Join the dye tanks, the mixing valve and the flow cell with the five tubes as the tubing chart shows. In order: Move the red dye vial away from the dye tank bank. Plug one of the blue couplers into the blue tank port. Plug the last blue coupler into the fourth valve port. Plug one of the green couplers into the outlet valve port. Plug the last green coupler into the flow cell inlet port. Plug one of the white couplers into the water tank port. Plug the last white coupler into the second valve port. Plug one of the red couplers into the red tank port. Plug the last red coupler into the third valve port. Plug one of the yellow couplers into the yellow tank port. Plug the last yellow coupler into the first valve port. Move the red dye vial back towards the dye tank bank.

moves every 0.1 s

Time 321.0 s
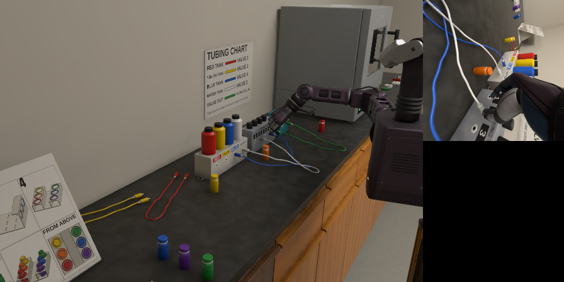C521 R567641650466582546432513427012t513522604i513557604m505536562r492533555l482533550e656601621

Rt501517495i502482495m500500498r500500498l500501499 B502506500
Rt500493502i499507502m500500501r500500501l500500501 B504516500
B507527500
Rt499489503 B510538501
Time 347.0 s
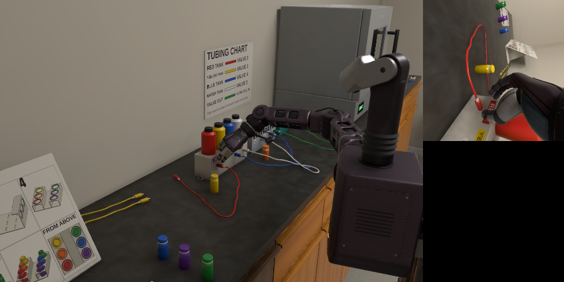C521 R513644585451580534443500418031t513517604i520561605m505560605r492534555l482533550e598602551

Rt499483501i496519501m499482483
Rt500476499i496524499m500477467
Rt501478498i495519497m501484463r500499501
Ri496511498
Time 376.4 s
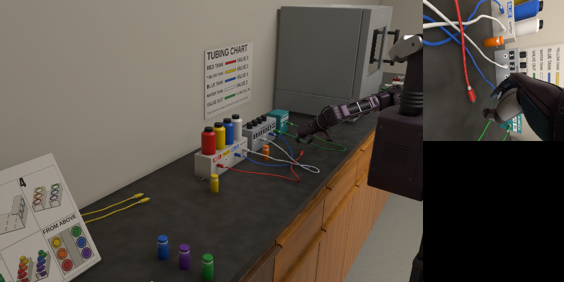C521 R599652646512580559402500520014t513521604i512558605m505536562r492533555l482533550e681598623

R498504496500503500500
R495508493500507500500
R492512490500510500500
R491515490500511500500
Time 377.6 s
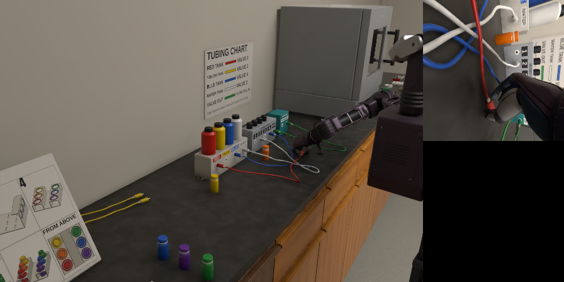C521 R596663642522580556406500535014t512521604i512558605m505536562r492533555l482533550e670604625

Rt502512497i502489497m500500497r500500497l500500498
R500501499500500500500t502515496i502486496l501500498
Ri502488497m500500497l501500498
Rm500500497r500500498l501500498
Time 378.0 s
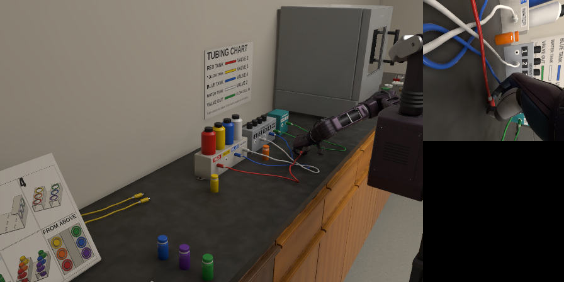C521 R596664642521580556407500535002t512529602i513551603m505536559r492533553l482533548e670604625

R500502499t501508498r500500498
Rt501509498i501491498m500500497r500500498l500500498
R501500499t501510497i501491497r500500498l500500498
R501496500i502490497m500500497r500500498
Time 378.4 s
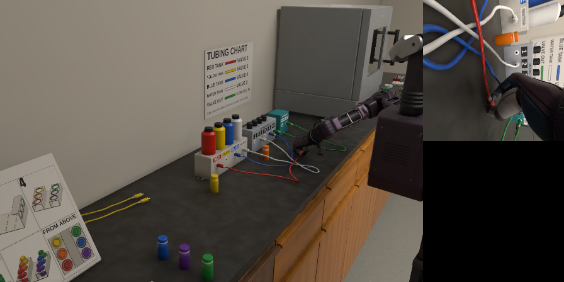C521 R596663642521580556407500536002t512530603i513551604m505536556r492533550l482533546e670604625

R500489500t502510497i502489497r500501498l500500498
R499480500500498500500t501508498i501491498m500501498r500501498
R497472500500496500500t501504499i500496499l500501498e507485500
R495472501499494500500t500503500i500497499r500501499l500501499
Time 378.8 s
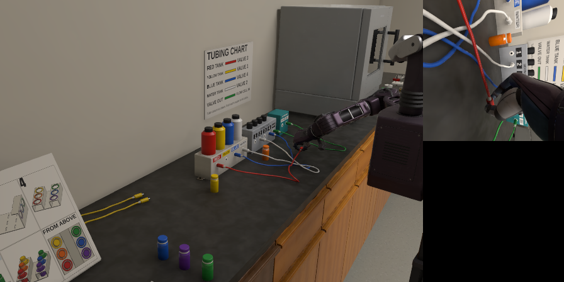C521 R596657643520580557406500533002t513529603i513551605m505537553r492534548l482533544e672601625

R494477502499493500500m500501501
R496487502499494500500t501504499i501495499m500500501r500501500l500501501
Rt501505499
hold
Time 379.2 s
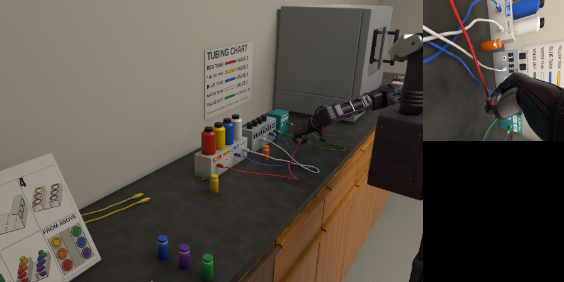C521 R594651644516581557404501526003t513529604i513551605m505537554r492535548l482535544e674598625

hold
hold
Rt500506498i501494498r500500501 B500496503
B501486512
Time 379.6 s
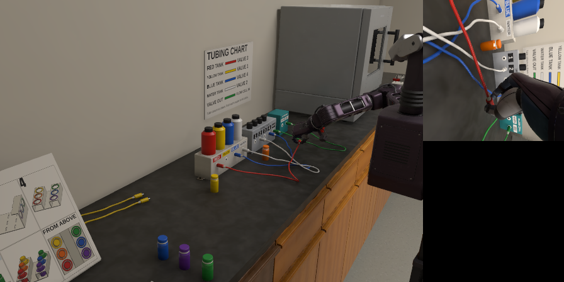C521 R594651644516581557403501526003t513529604i514551605m505537554r492535548l482535544e674598625

B503472525
B505461534
B505458536
B505463532
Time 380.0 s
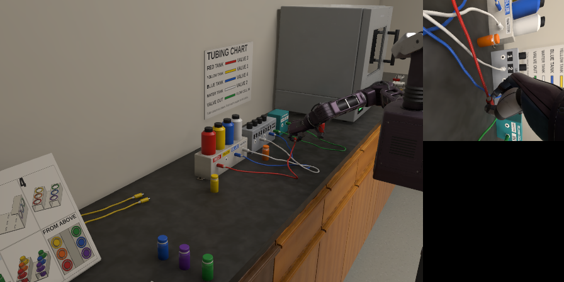C521 R591651651511581558402500518003t513529604i514551605m505537554r492535549l482535544e672598639

B503474522
hold
hold
hold
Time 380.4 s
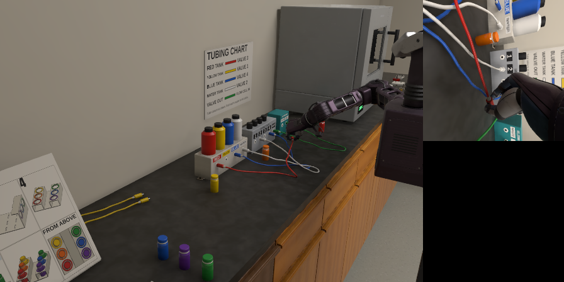C521 R588651653509581559401501514003t513529604i514551605m505537554r492535549l482535544e670598645

hold
hold
R501500502
hold
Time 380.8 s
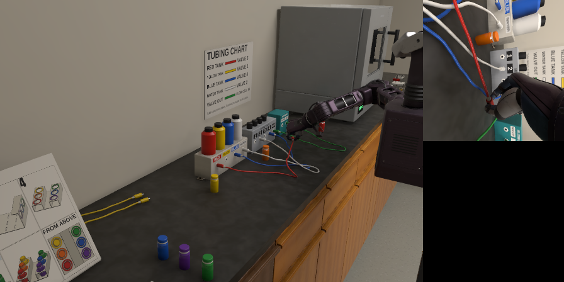C521 R589651654509581558401501514003t513529604i514551605m505537554r492535549l482535544e670598645

hold
hold
hold
R500499499500499500500
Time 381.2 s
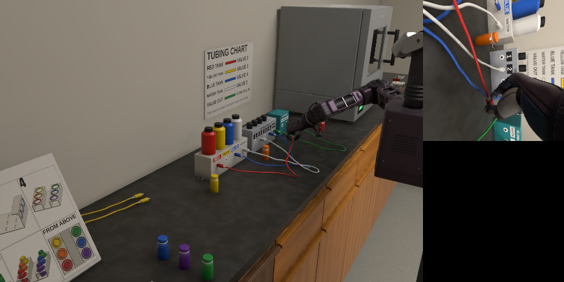C521 R589651654509581558401501514003t513529604i514551605m505537554r492535549l482535544e670598645

R499499499500496500500t501507498i501492498r500500499
R497499499499492499500l500500499
R495499500498487498500m500501499r499501499
R494499501497483498500
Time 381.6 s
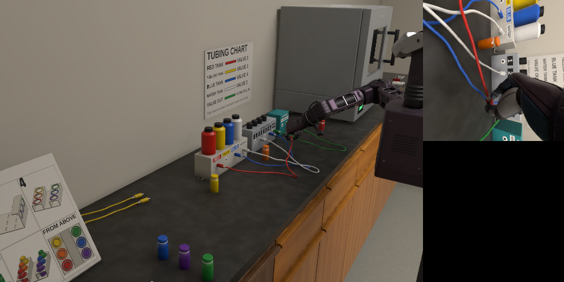C521 R587651654504581558400502504002t513529604i514551605m505537554r492535548l482535544e672597645

R493498501497480498500r500501499
R493498501498480498500t500509497i501490496
R493498500498480497500t501511497i502488496
R493498500498480497500t501513496i502486495
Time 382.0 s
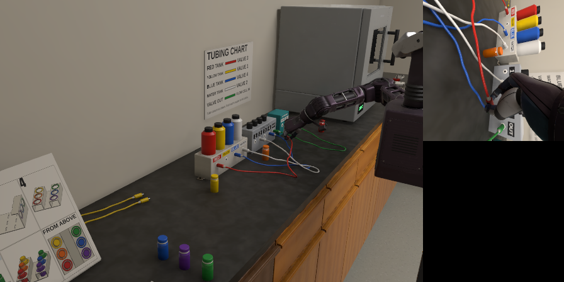C521 R584650655490584554404506474003t513529604i514550605m505538553r492536547l481535543e674596645

R492498501498480497500t501515494i502485494
R492498501499480498500t502517494i503483493
R492498501499480498500t502517493l500500499e493493500
R493498501500480498500i503482492e493494500
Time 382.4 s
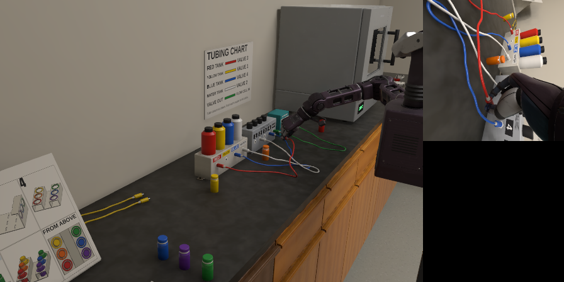C521 R581650656479585548414508449001t512531604i518550605m505538553r492536547l481535543e673594645

R492499502502479499500t502514495i499484493e493497500
R493500503504479500500t503511496i498486494m500500499
R492500504505480502500t503505498i498492497
R492500504505481503500t503506498
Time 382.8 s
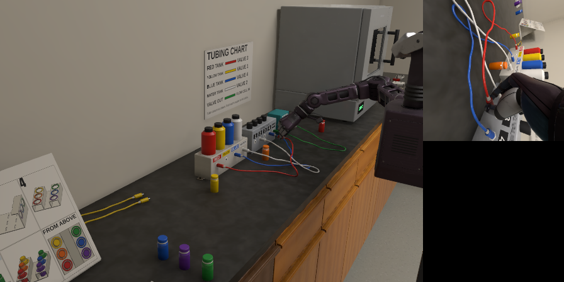C521 R577650657466583545431510429003t513529604i514550605m506538552r492536547l481535542e670594645

R491502506506482504500t502507498i500493498
R489504508506483505500
R485506510504488504500t500508498
R483506510502494502500t499509498i501491497
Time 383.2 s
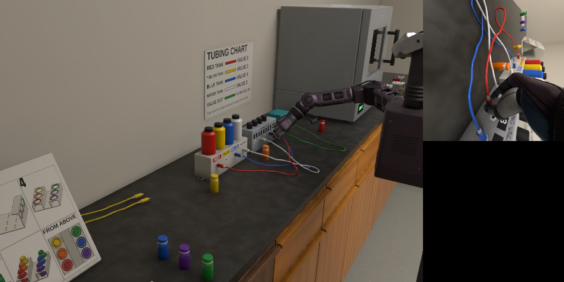C521 R573651660454578542444511418003t515529604i513551605m506538552r492536547l481535542e666599645

R488504507t499507498i501492497
R494501502
hold
Rm500500501
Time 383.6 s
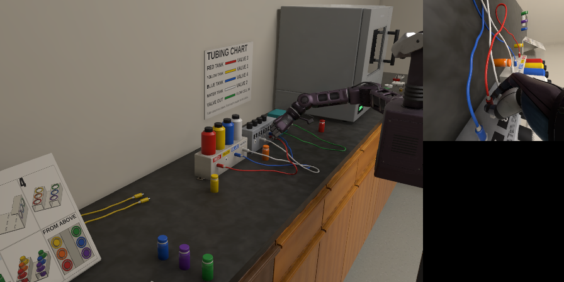C521 R569652662453578542446512417003t514529604i513551605m506538552r492536547l481535542e662601645

hold
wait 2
R499499500500498500500
R498499501500496499500
R497499501500496499500
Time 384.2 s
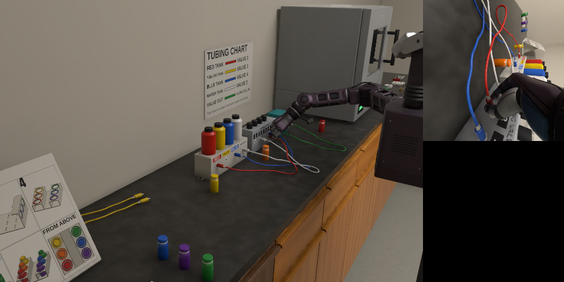C521 R569652663452578541448512416003t514529604i513551605m506538553r492536547l481535542e661601645

R497499501500496499500
R497499501500496499500t498507498
R497499501500496499500
R496499501500497499500
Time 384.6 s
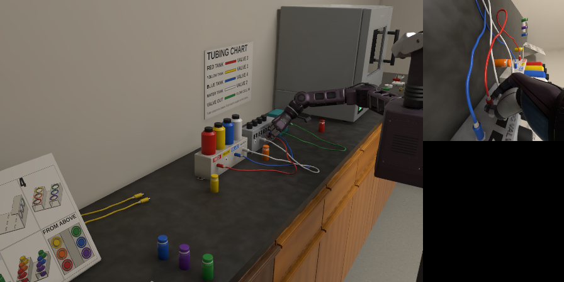C521 R568652664451579538452512413003t513529604i513551605m506538553r492536547l481535542e659602645

R496499502500498500500
R495499502
R495500503
hold
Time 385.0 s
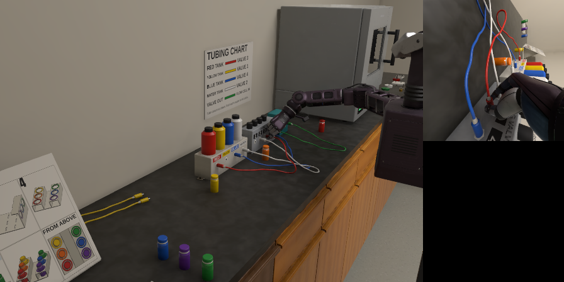C521 R566652665451579537454512412003t512529604i513550605m506538553r492536547l481535542e656603644

R498499500t500510497i501490497
Rt500512496i502488496
Rt500513495i502487495
Rt501515494i503485494
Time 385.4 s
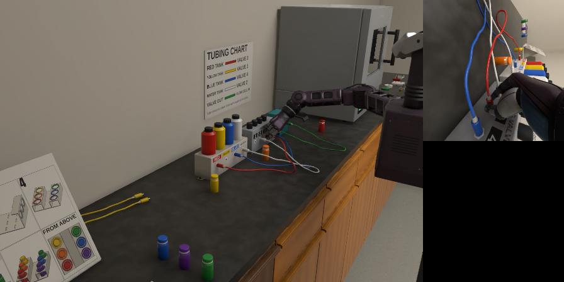C521 R566652665451579537454512412002t513530604i513550605m506538553r492536547l481535542e655603644

R498500500t501517493i503482492
R497500501
R496500501
R495499502
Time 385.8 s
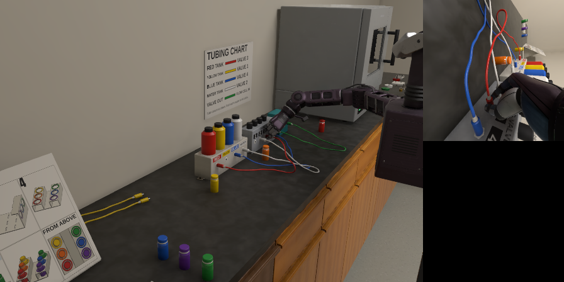C521 R566652665451579537454512412002t513530604i513550604m506538553r492536547l481535542e654603644

R495500502
hold
hold
hold
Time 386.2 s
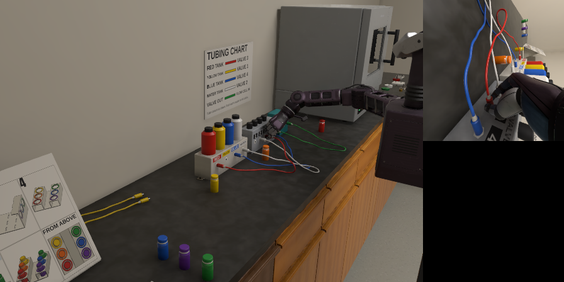C521 R565653666451579537454512412002t514530604i513550604m506538553r492536547l481535542e654603644

hold
R497500502
R497499502
R497499501
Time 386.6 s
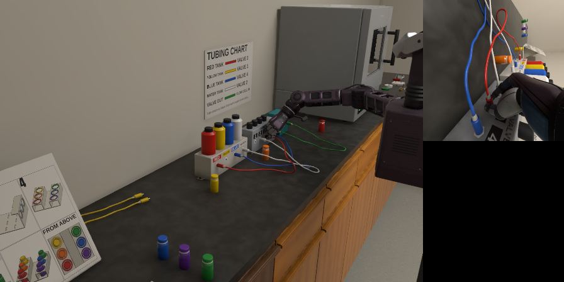C521 R565653666451579537454512412002t514530604i514550605m506538553r492536547l481535542e654603644

Rt498516494
hold
hold
R498499500t499509497i501491497
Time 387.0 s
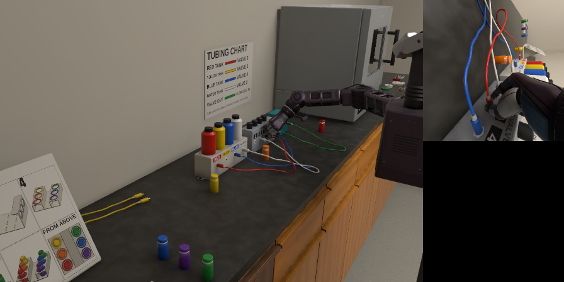C521 R565652666451579537454512412002t514530604i514550604m506538553r492536547l481535542e654603644

R500499498t501500500i500500501
R500499498500500500500t500498500i500502500e503495500
Rt500496500i500504500
Rt499490500i500508499m500500502r500500501l500500501
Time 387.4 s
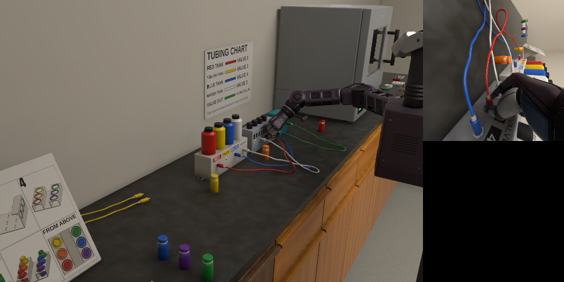C521 R565652666451579537454512412006t514528604i514553605m506538553r492536547l481535542e654602644

R501499499t499490500i499509500m500499505r500500503l501498504
R502492498t499493500i499505500m500498506r500498505l501499503
R503484497m500499506r500499503l501499505
R505481495m500500504r500498504
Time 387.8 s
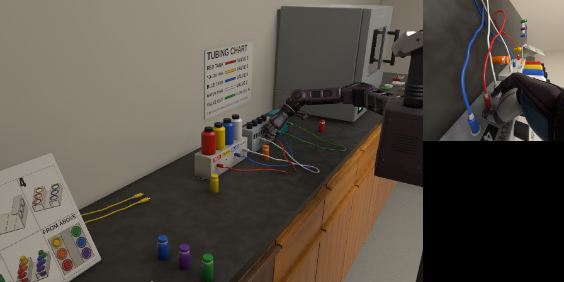C521 R566650666451579537454512412017t513519604i513560605m506536559r492535551l482533546e655601644

R506483494m500500503r500499504l500499503
R505489496r500499503
Rl500500501
Rr500500501l500500501
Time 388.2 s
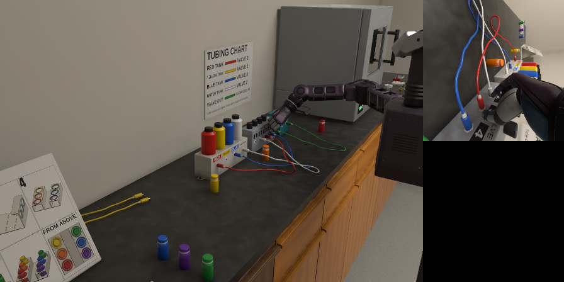C521 R567645664451579537454512412018t513518604i513560605m506536562r492534555l482533549e658598645

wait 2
Rt500499501i500502501m500500501
Rt500493502i501509502m499501510
Rt500483502i503518502m498511529
Rt500476499i505523499m497532539
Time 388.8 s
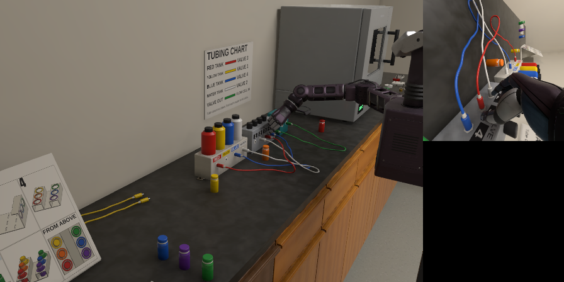C521 R567645664451579537454512412030t513511606i513570607m505537574r492534555l482533550e658599645

Rt500479497i505519497m500549532
R500499498i505511497m501539515
Rm502524502
Rm501511499
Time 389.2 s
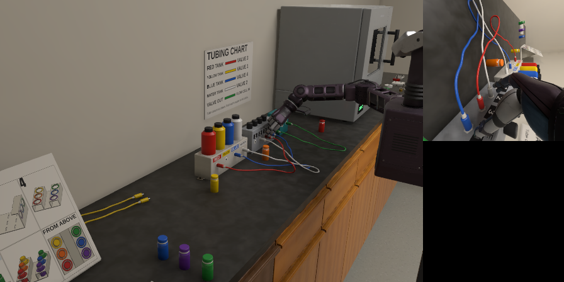C521 R567645664451579537454512412081t512491603i519587605m505584605r492534555l482533550e658599645

Rm501506500
Rt500499500
hold
hold
Rt500502501i500499500m500499500
